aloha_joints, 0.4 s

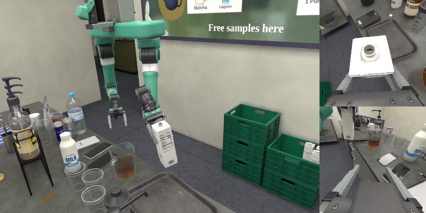R joints -56 -26 123 -5 -31 5, 207 91 972, 54 74 -41, 81 -59 1, 80. L joints 34 12 130 154 105 12, 270 501 1055, 20 64 -75, 89 -44 -14, 69. Torso joints 368. Base. Camera 997 1160 1624, -68 -62 -38, -65 75 -7
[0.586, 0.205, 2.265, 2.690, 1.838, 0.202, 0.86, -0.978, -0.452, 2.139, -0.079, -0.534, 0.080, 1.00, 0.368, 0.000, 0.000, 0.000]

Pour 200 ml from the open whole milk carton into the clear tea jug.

[0.427, 0.208, 2.250, 2.607, 1.796, -0.054, 0.79, -0.978, -0.450, 2.137, -0.077, -0.533, 0.079, 1.00, 0.368, 0.000, 0.000, 0.000]
